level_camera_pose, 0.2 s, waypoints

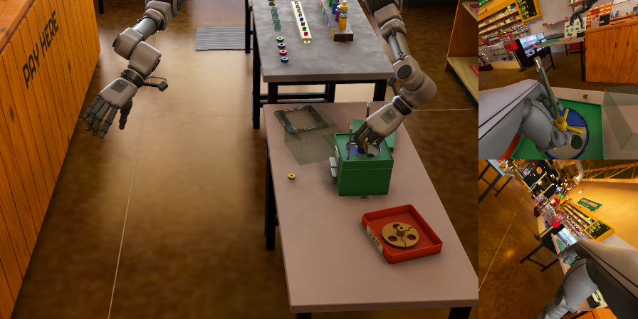R -359 895 1399, -36 90 -24, -35 -37 -86, 96, tips 15 -12 123, 26 105 124, 5 106 125, -16 106 122, -40 102 103. L 371 1015 1525, -28 92 27, 76 4 65, 36, tips 14 -20 124, 23 -72 126, 5 -72 125, -11 -41 61, -27 -39 55. Base. Camera 1179, 0 58 81, 100 1 0
R410724600464590476465463414096t500500500i500500500m500500500r500500500l500500500 L593754631472592527576504565036t500500500i500500500m500500500r500500500l500500500 B500500500

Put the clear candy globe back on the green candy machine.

L593754631472592527576504565039t501500500i500499500m500499500r500500503l500501504
